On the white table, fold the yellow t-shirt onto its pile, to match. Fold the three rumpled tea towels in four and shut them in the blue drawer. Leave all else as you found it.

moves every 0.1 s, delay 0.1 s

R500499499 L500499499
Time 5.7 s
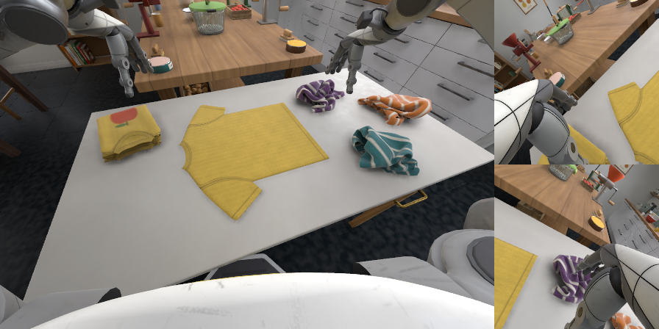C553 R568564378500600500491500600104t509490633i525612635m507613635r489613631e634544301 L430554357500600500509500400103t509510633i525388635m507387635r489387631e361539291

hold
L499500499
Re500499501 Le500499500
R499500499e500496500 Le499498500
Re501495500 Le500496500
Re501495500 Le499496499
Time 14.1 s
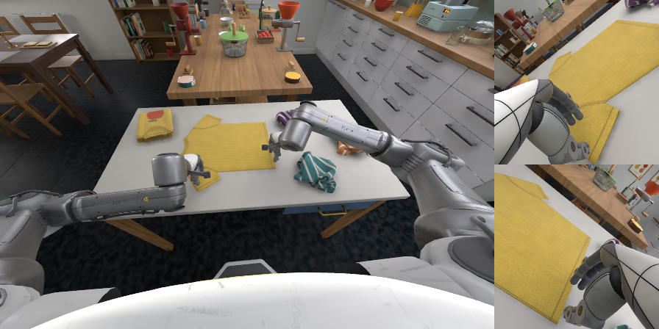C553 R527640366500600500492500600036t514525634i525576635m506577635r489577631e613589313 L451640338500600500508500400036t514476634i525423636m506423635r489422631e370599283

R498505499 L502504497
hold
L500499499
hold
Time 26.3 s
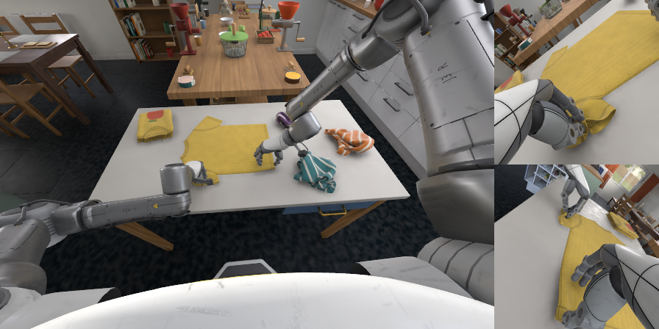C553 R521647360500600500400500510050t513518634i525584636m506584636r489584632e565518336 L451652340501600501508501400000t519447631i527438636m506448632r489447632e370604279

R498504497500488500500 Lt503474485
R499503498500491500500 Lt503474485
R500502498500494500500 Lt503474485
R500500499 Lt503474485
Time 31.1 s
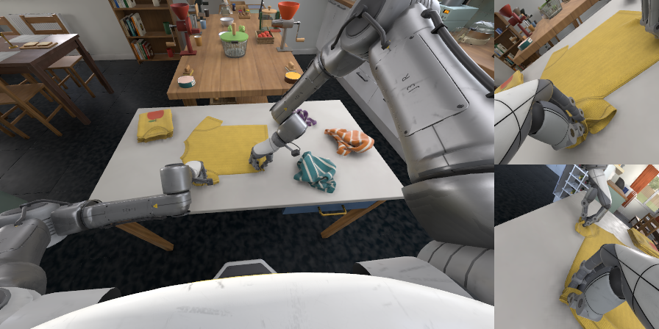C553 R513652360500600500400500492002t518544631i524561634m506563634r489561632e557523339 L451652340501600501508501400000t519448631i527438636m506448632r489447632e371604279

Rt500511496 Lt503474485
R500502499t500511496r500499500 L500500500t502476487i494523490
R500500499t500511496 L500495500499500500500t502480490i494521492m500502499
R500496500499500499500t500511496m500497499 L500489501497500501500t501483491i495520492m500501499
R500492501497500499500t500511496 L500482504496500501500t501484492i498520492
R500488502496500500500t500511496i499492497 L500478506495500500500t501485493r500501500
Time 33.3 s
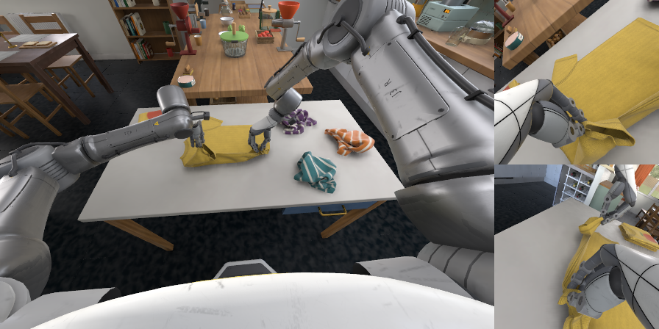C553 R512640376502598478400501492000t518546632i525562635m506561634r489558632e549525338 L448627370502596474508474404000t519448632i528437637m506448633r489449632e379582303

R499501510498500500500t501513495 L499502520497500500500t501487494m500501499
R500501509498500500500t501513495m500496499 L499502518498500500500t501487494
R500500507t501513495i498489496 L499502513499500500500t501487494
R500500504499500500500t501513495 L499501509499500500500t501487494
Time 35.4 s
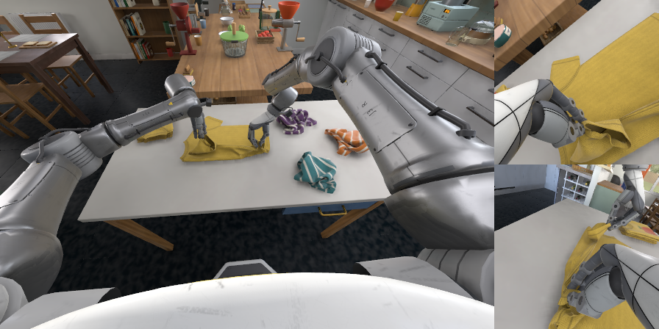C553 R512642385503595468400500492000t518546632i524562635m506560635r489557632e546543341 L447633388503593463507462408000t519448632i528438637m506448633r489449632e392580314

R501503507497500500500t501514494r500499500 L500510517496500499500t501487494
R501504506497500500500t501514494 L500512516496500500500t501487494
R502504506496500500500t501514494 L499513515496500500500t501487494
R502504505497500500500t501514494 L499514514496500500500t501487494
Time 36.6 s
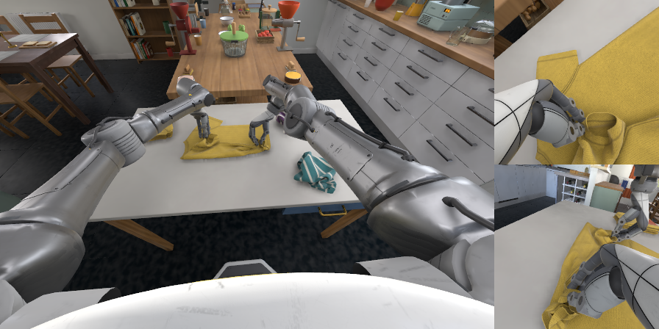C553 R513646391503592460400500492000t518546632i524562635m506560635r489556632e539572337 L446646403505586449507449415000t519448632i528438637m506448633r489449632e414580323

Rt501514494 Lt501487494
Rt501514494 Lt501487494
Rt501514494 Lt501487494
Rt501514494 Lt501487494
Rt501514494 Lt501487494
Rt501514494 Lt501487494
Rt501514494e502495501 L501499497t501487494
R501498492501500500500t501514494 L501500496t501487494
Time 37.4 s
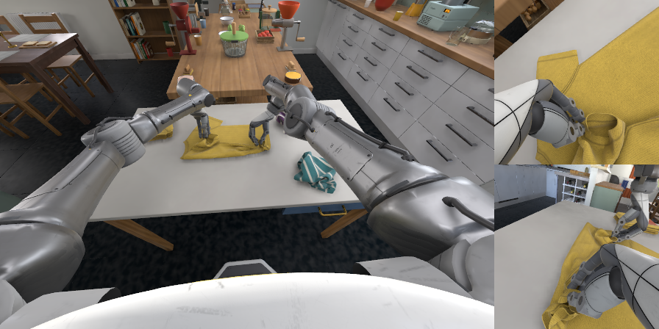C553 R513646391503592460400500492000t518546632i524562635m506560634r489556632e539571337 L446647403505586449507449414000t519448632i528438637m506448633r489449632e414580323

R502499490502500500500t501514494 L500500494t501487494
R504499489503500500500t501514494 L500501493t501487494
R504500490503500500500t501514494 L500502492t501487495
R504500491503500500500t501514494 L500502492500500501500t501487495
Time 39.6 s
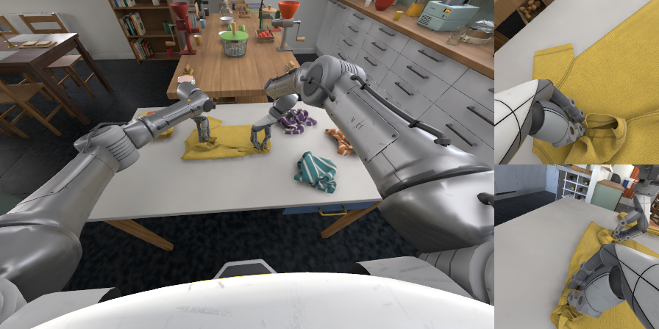C553 R515647386503594466400500492000t518546632i524562635m506561634r489559632e546551341 L446648399504586449507449414000t519448632i528438637m506447633r489446631e410582321

R503499499t496477502i501517500m500516501r500513499 L500499501t496525502i498486499m500480503r500487500
R502499499501500501500i500512500r500510500 L501499501t497518501i499489499r500491499
R502499499t499494500i500504500r500505500 L501499501t499507500i499496499r500494500
R502499499 L500499501t500501500
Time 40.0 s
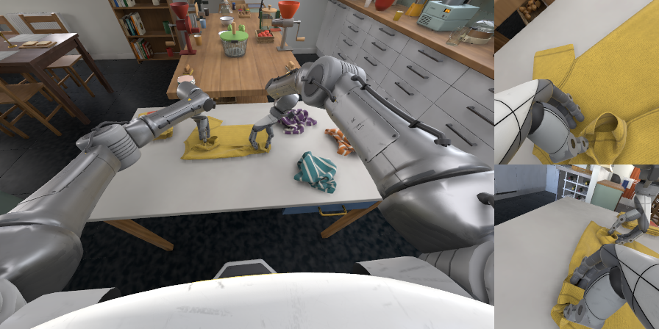C553 R516648387502594466400500492039t514523634i525579635m506578635r489577631e547551341 L446648400504586449507449415030t515473634i525426635m506427636r488429631e412582321

R502499499 L500499501500500500500i500501500
R502499499 L500499501
R502499499 L500499501
R502499498 L500499501500500500500
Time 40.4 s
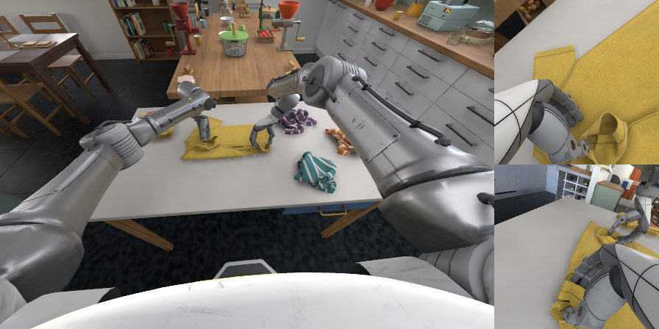C553 R517648387502594466400500492040t514523634i525579635m506579635r489579631e547551341 L446649401504586449507448415030t515473634i525427635m506427636r488426632e413581322

R502499498 L500499501
R502499499
R502499499 L500499500
hold
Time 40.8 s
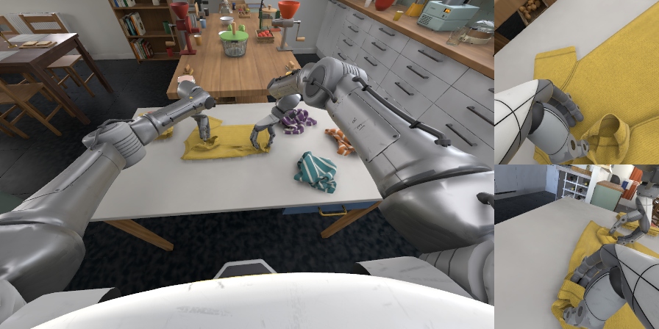C553 R517648388502594466400500492040t514523634i525579635m507579635r489579631e547552341 L446649402504586448507448415030t515473634i525427635m506427636r488426632e414581322

R501499498
hold
hold
hold
R500493500503500500500t500498500i500502500m500502500r500502500 L499494503503500500500t499503500i500496500m500496499r500497500
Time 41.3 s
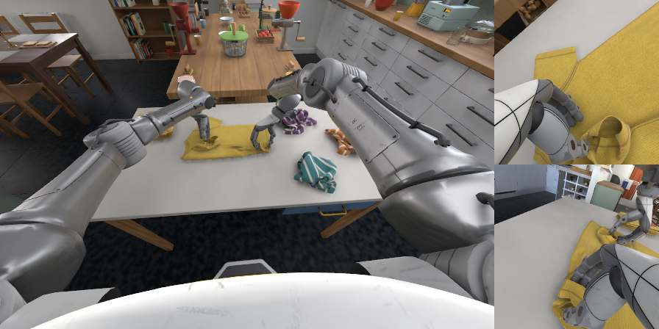C553 R518648388502594466400500492040t514523634i525579635m507579635r489579631e547552341 L446649402504586448507448415030t515473634i525427635m506427636r488426632e415581323

R500487501506500500500t499496500i500504500m500504500r500504500 L498489507507500500500t500502500i500497500m500498499r500498500
R501482500509500501500 L497483508512500500500t499505500i500495500m500495500r500495500e485496498
R502479499511501501500 L496480507514499501500t499507500i500493500m500493500r500493500
R503478499511503500500 L496479504515499501500t499506500
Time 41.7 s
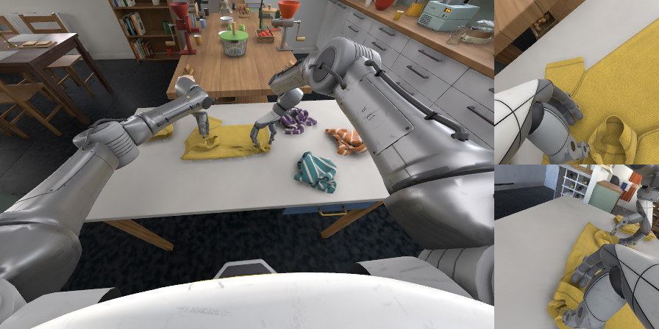C553 R518642389501598478400500493047t513519634i525582635m507583635r489583631e550538340 L445643406503592462508462408040t514478634i525421635m506421635r488420632e407580320

R504480499510505500500 L496480501516500501500m500496500
R505482499509507500500 L496481500516500501500
R506483499508507500500 L497481499515500501500
R507484499507506500500 L497483498513500500500
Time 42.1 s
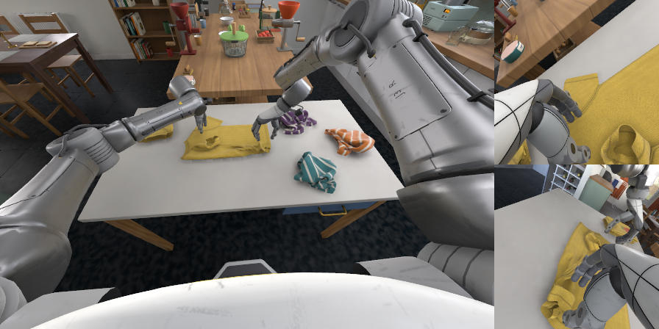C553 R520635390500600491400500502048t513519634i525583635m507583635r489583631e555523338 L443635408501599484509484402047t513481634i525417635m506417635r488417632e396581315

R507487498507505500500 L497486497512500500500
R505490498505504500500e511489496 L497489498510500501500
R504493498503503500500 L498492498507500500500
R503496499502502500500 L499496499503500500500
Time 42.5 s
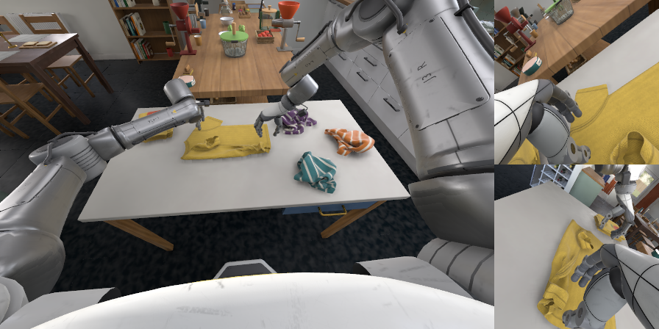C553 R522630390500600499400500508048t513519634i525583635m507583635r489583631e560516336 L442630409501600499509499400047t513481634i525417635m506417635r488417632e390583311

R501499499 L500499499501500500500
hold
hold
hold
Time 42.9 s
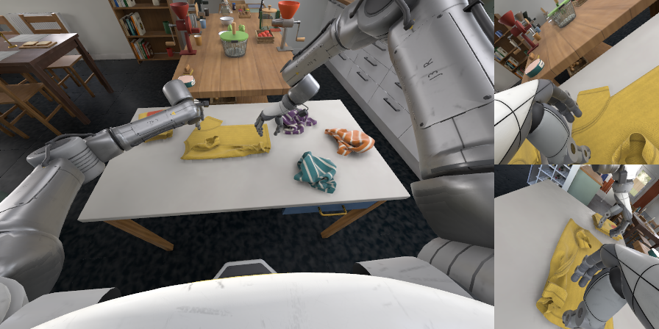C553 R522630390500600500400500509048t513519634i525583635m507583635r489583631e560515335 L442630409501600500509500400047t513481634i525417635m506417635r488417632e390583311

R499500496499501501500
R496503489495504503500
R491508480489508505500
R487512471482512507500
R482514463476516510500
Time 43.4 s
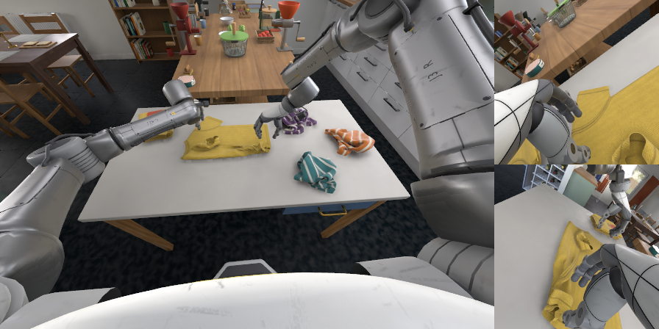C553 R520632385496600492401497515048t513519634i525583635m507583635r489583631e561517336 L442630409501600500509500400047t513481634i525417635m506417635r488417632e390583311

R477513455470520512500
R472510450464524513500
R468505446457527514500e515531506
R466499446450528516500e518536505
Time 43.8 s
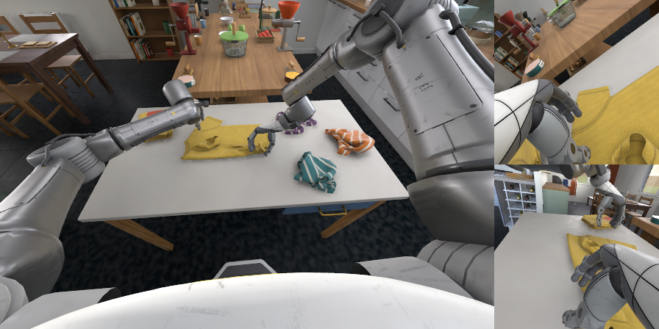C553 R507637363469581451413497550048t513519634i525583635m507583635r489583631e566527338 L442630409501600500509500400047t513481634i525417635m506417635r488417632e390583311

R466491450445529517500e519539504
R467484457439530517500e520540502
R469478465434530518500
R474475476430528520500
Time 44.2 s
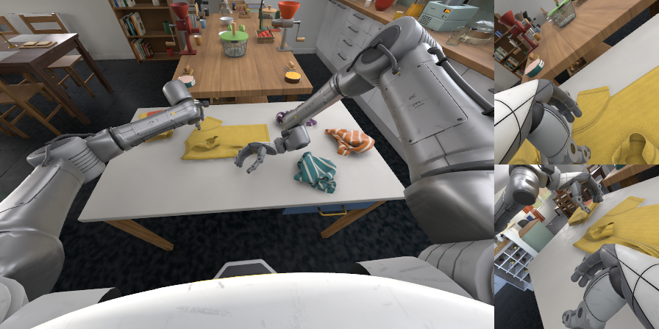C553 R491630342429514431438533571048t513519634i525583635m507583635r489583631e575543339 L442631409501600500509500400047t513481634i525417635m506417635r488417632e390583311

R480472488427527523500
R484471500425525527500
R486469514422524533500
R489466528421523542500
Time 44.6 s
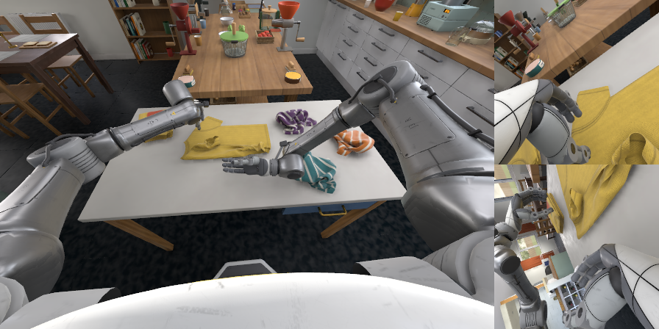C553 R482617341419445480442571539048t513519634i525583635m507583635r489583631e582556337 L442631409501600500509500400047t513481634i525417635m506417635r488417632e390583311

R497467538422523549500
R510476543426521554500e519558477
R523489541431520557500
R533502535438519558500
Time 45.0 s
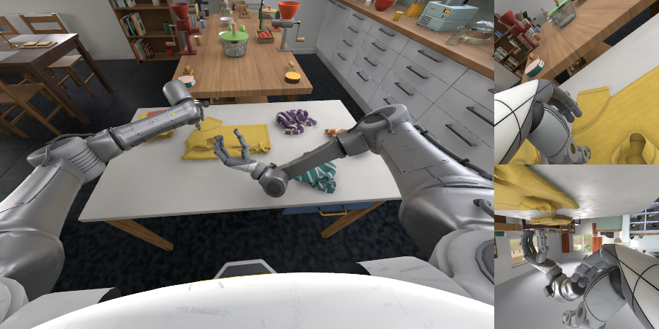C553 R483604360476441577406533496048t513519634i525583635m507583635r489583631e591579330 L442631409501600500509500400047t513481634i525417635m506417635r488417632e390583311

R538511527445519557500
R539517520451519555500
R538519512458520552500e515534470
R536520505464520548500e513529471
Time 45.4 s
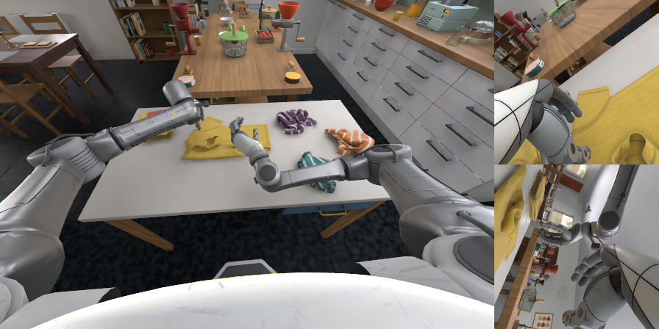C553 R502613375520532592419452535048t513519634i525583635m507583635r489583631e600601314 L442631409501600500509500400047t513481634i525417635m506417635r488417632e390583311

R532519500470519542500e512526472
R528517497475518536500e510522475
R524514496480516530500e507518478
R519510495484514524500e506514482
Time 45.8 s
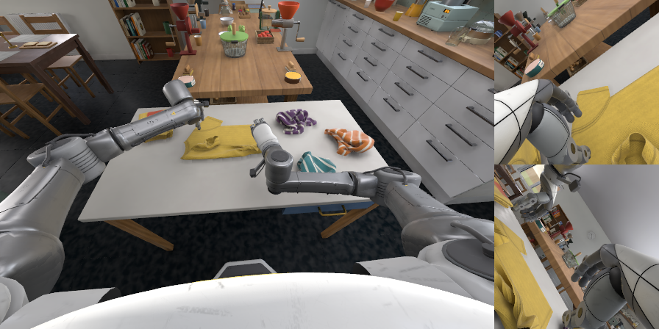C553 R514623374508577563468442575048t513519634i525583635m507583635r489583631e605610303 L442631409501600500509500400047t513481634i525417635m506417635r488417632e390583311

R514507495488511518500e504510487
R509505496493507512500
R505502498497504506500
hold
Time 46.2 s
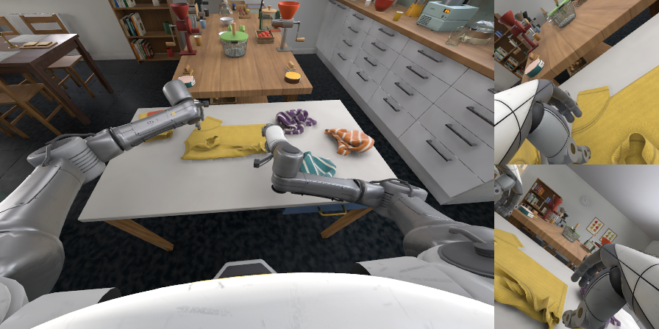C553 R519626372496586551491449586048t513519634i525583635m507583635r489583631e606613299 L442631409501600500509500400047t513481634i525417635m506417635r488417632e390583311

hold
hold
hold
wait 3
R499503499501500500500t501505500i500497500m500497500r500497500 L502499493t501496500i500502500m500502500r500503500
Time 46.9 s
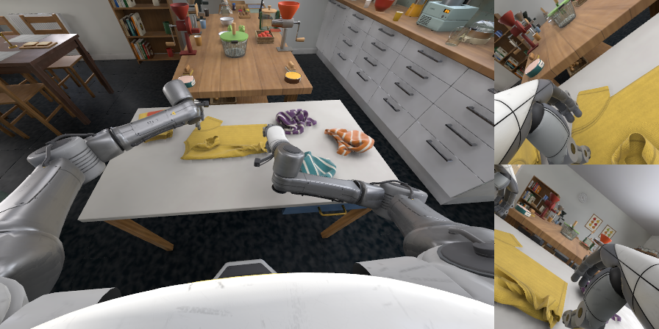C553 R519627372496587550493450586048t513519634i525583635m507583635r489583631e606614298 L442631409501600500509500400047t513481634i525417635m506417635r488417632e390583311

R498506499502500500500t501507500i500495500m500495500r500495500 L504499487t501493500i500505500m500506500r500507500
R497509499503500500500i500495500m500495500r500495500 L507500482t502490500i500509500m500509500r500510500e495501496
R497511500504500500500t501505500i500495500m500495500r500495500 L508502479t502489500i500510500m500511500r500511500
R497513501505500500500t500501500i500499500m500499500r500496500 L508504478t501491500i500511500m500511500r500506500
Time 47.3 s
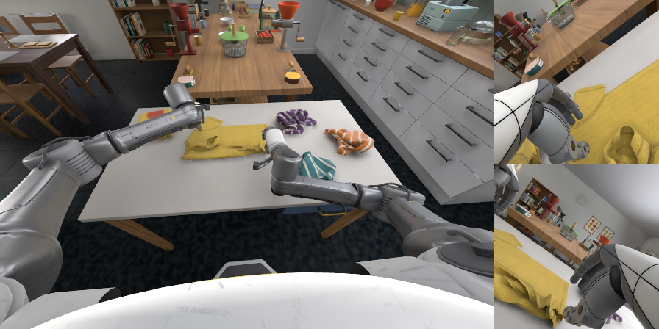C553 R518631372496584553493446584035t514526634i525577635m506577635r489577631e605616296 L444631402500600500509500400029t515471634i525426635m506426635r488427632e387584309

R497514502505500500500t500506499i500497500m500498500r500497500 L509505479t500499500i500501500m500501500r500504500
R497513502505500501500t500501500i500499500 L509505481500501501500t500493498i500504499m500502499r500504500
R496513502504500501500t500504499i500498499e497505497 L509506481t500500501i500501500m500502500
R496513502505500500500t501510498i499494499m500496499 L509508481t500498500i500503500
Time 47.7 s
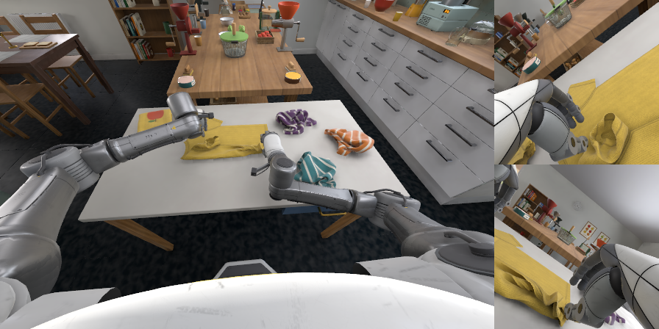C553 R517636374495581559494441580030t515529634i525575635m506575635r489574631e604620294 L448634394499600501508501400017t516465633i525431635m506431635r488432632e385588306

R496512503505500500500t500499500i500499500m500498500 L509510481t499503501i500500501m500499501
R497513504505500501500m500499500 L509514482t501493498i500503499m500502499
R497511506505499501500 L508516485t500499500i500500501m500501500
R497509508504499500500 L505517494t500498500i500501500m500501500
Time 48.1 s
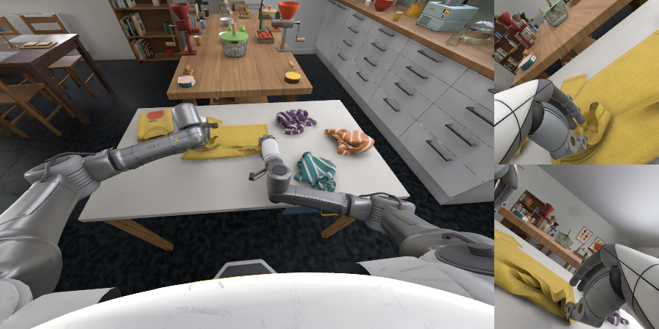C553 R515642377495576565494435576028t515529634i525573635m506573635r489574631e602622292 L452640387499600500508501400013t516463633i525433635m506433635r488433632e385593303

R498507510503500500500 L502516503t500493498i499504499m500502499
R498505513 L500514511t499500500i500502500m501500500e508502505
R498503514 L498513516t499503501i500500501m500500501
R498501513e496496510 L499510517i501498501m500499501
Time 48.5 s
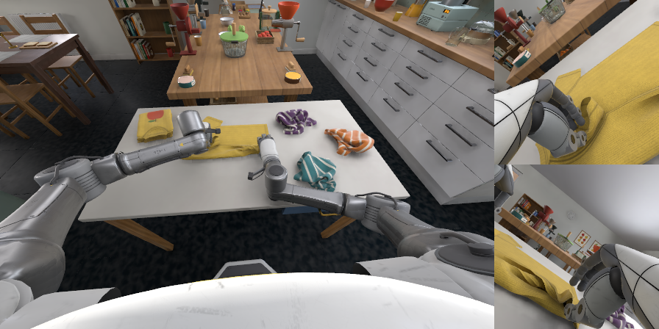C553 R514644381495574567493433574029t515528634i525573635m506574635r489574631e600623293 L452646390499600500508500400010t517461633i524435635m507434635r488433632e387594304

R499499511 L499506516i500499500
R500499508 L498503513
R500499506 L499501509
hold
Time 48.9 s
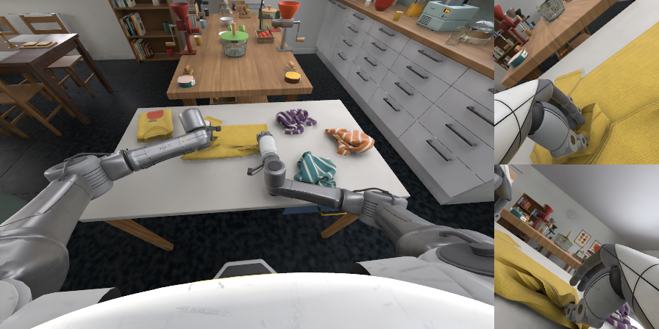C553 R514644386495574567494433574029t515528634i525573635m506574635r489574631e598621296 L451649397499600500508500400015t516465635i525433635m506433635r488433632e391594307

L500499500
L500499499
R500499499
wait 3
Rt500501500i500499500m500498500r500498500
R500500498t501504500i500496500m500495500r500495500 L500500500
Rr500495500
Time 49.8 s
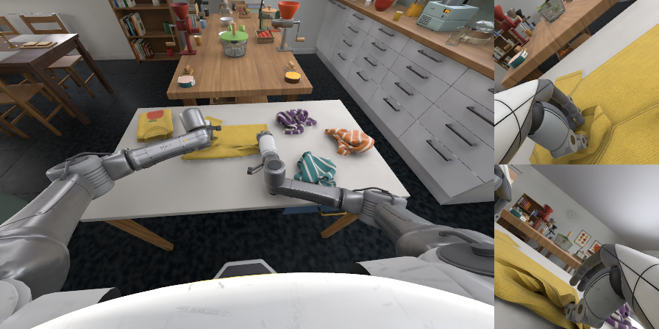C553 R514644387495574567494433574029t515528634i525573635m506573635r489574631e598621296 L451649397500600500508500400015t516465635i525433635m506433635r488433632e392594307

R500500497t501504500i500496500m500495500r500495500 L500500499
R500500497t500503500i500496500m500495500r500495500 L500500499
R500501498t500503500i500496500m500495500r500495500 L500500500
R500501498t500503500i500496500m500495500r500495500 L500500500
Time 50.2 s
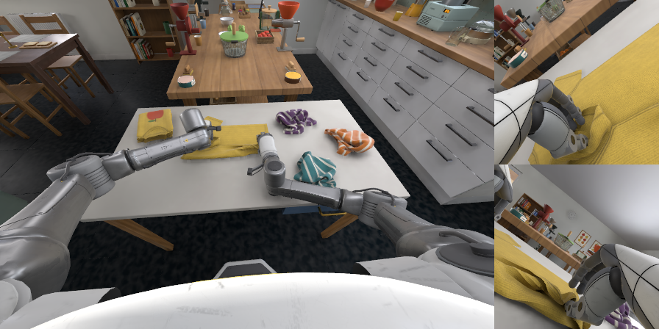C553 R514645386495574567494433574017t516533634i525568635m506566635r489567632e598622296 L451649398500600500508500400015t516465635i525433635m506433635r488433632e392595307

Rt500503500i500496500m500495500r500495500 L500500500
R500500498t500503500i500496500m500495500r500494500 L500500499500500499500
R500500498t501503500i500496500m500495500r500494500 L500500499
R500501497t501503500i500496500m500495500r500494500 L499500500
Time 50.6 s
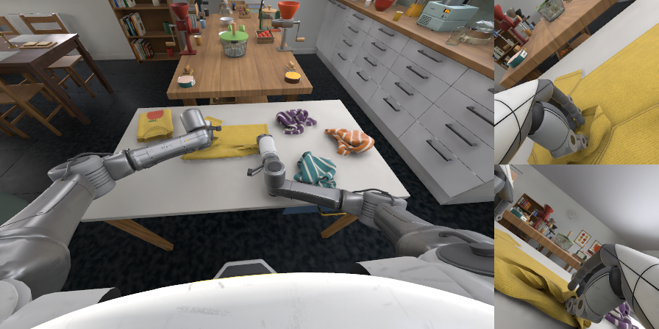C553 R514645385495574567494433574009t516536634i525563635m506560635r489561632e598622295 L451650398500600500508500400015t516465635i525433635m506433635r488433632e392595307

Rt501504500i500495500m500495500r500494500 L500501500
R501501498i500495500m500494499r500494500
R501501498t501504500i500495500m500495499 L500500499
Rt501504501i500495500
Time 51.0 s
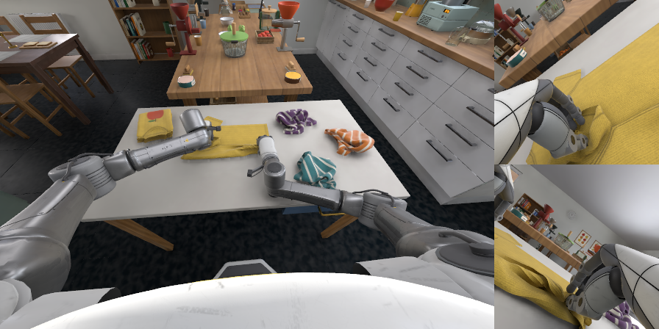C553 R514646385495574567494433574000t517540634i525558635m506555636r489553632e598622295 L451650398500600500508500400015t516465635i525433635m506433635r488433632e392595307

Rt501505500i500495499
Rt501507500i500495499
Rt501506499i499498499m500498499
Rt501512496i498494498m500495498
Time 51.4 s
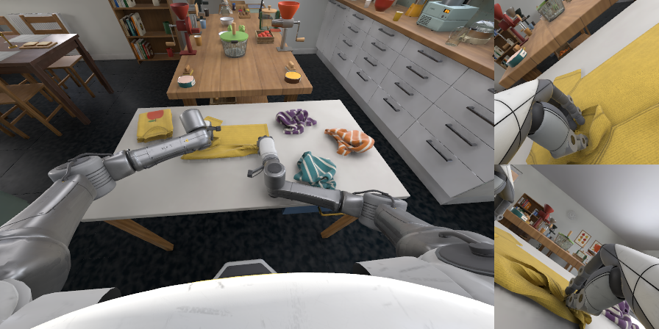C553 R514646385495574567494433574000t517541636i526554636m507554636r489551632e598622295 L451650398500600500508500400015t516465635i525433635m506433635r488433632e392595307

Rt502520493i497489496m499492497
Rt503525490i496486494m499490495
Rt503525490
Rt503525490
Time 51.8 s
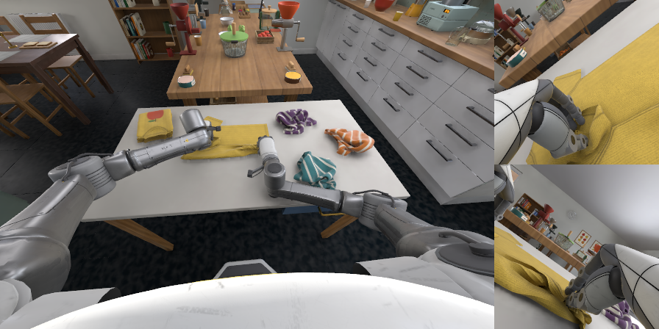C553 R514646385495574567494433574000t517542635i525554636m507554637r489551632e598622295 L451650398500600500508500400015t516465635i525433635m506433635r488433632e392595307

Rt503525491
Rt503525491
R500498499t503525491
R501494497498500500500t503524490 L500500499
R502490495495500500500t503524490
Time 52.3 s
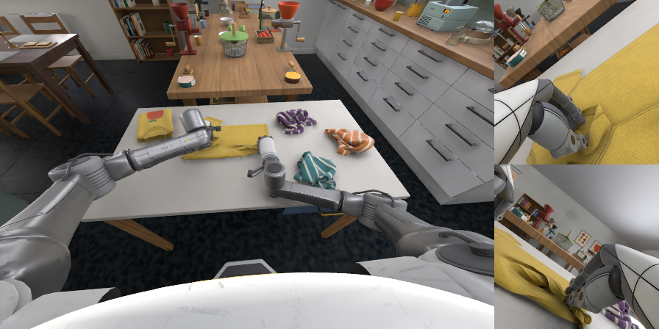C553 R514646384495575566494434575000t517543635i525555636m507555637r489551632e599622295 L451650398500600500508500400015t516465635i525433635m506433635r488433632e392595307

R502486493492500500500t503524490 L500501499500499500500
R503483491491500500500t503524490e506489509 L500501499
R504481490489500499500t503524490
R504481491487500498500t503524490
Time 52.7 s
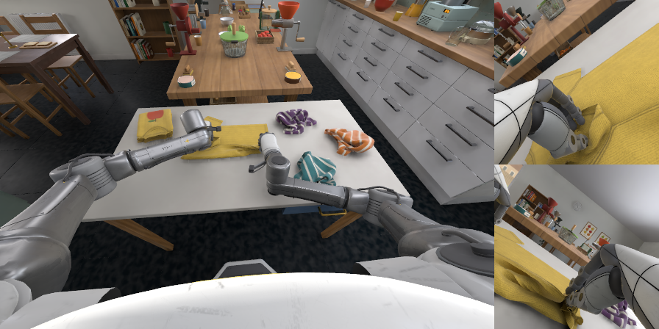C553 R516640381495583555494444583000t517542635i525554636m507554636r489551632e602618298 L451651398500600500509500400016t516465635i525433635m506433635r488433632e393596307

R504482491485500498500t503524491
R504484491484500498500t503524491 Lt500500499
R503489491484500498500t503524491
R502493491485500499500t503524491e499486514 L500500499
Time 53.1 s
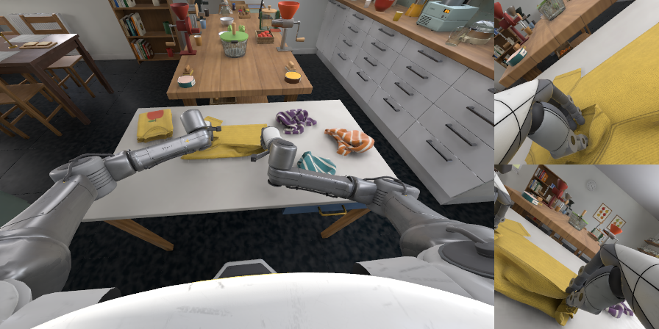C553 R517635377496593538492462592000t517542635i525554636m507554636r489551632e603614302 L451651398500600500509500400016t516465634i525433635m506433635r488433632e393595307

R502497492486500499500t503524490e499487513
R502500493487500498500t503524490
R501501495490500499500t503524490
R501501496493500499500t503524491 Lt500500501
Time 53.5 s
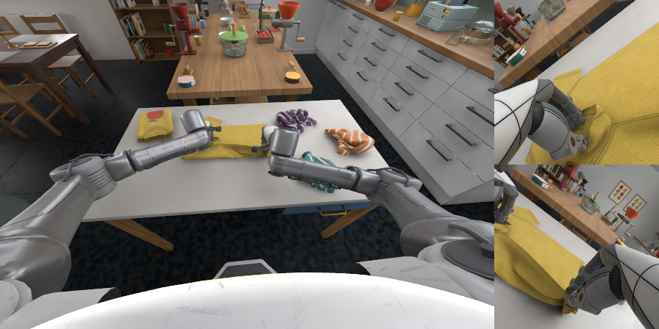C553 R518635373498598517492482598000t517542635i525555636m507554636r489551632e602608307 L451651398500600500509500400016t516466634i525433635m506433635r488433632e393596307

R501501497496500499500t503524491
Rt503524491
Rt503524490
Rt503524490
Rt503524490
Rt503524491
R499496502498501500500t503524491
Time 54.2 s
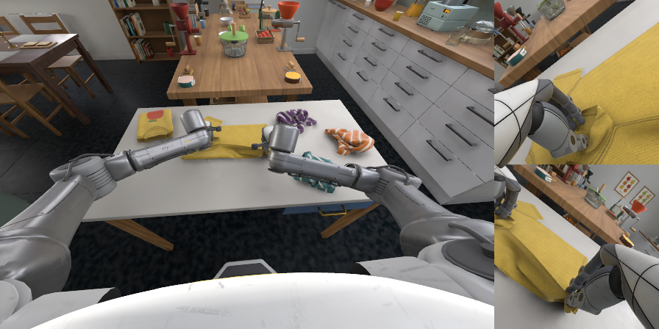C553 R518635372499599514492486599000t517542635i525555636m507554636r489551632e602608308 L451651398500600500509500400015t516465635i525433635m506433635r488433632e393595307

R498492506494501500500t503524491
R498490511490500499500t503524490
R498491515487500499500t503524490 Lt500501500
R500494518486500499500t503524490
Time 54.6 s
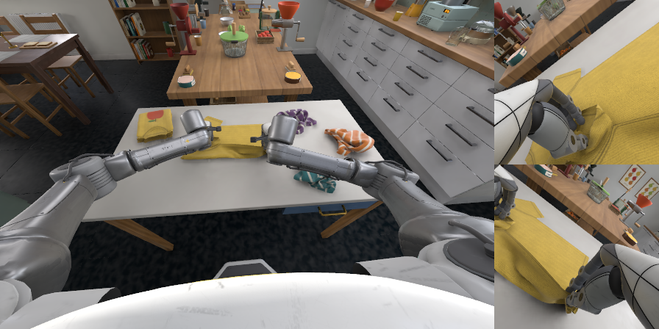C553 R518633376500600503492497600000t517543635i525555636m507555636r489551632e598603314 L451651398500600500509500400015t516465635i525433635m506433635r488433632e393596307

R502498520485500499500t503524491 Lm500499500
R505501521485500498500t503524491
R506502521485500498500t503524491
R506505520486500499500t503524490
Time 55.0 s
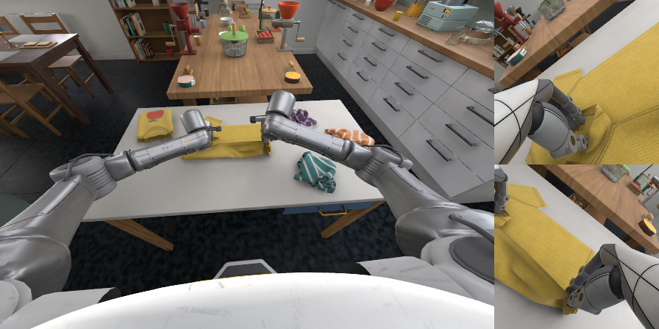C553 R519632382501599483492517598000t517543635i525555636m507554636r489551632e594598319 L451651398500600500509500400016t516466634i525433635m506433635r488433632e393595307

R505508520487500499500t503524490
R504512519487500499500t503524490
R503514517487500499500t503524491
R502516515488500499500t503524491
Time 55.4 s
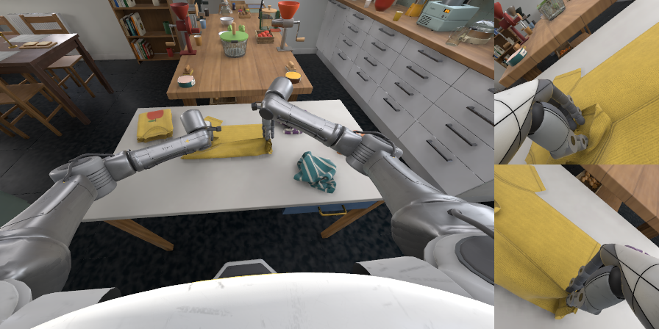C553 R521637391503591460493541591000t517543635i525555636m507554636r489551632e584592327 L451651398500600500509500400016t516466634i525433635m506433635r488433632e393596307

R502517513489500499500t503524491
R501517510490500499500t503524490
R501516508492500499500t503524490 Lm500500501
R500513506494500499500t503524490
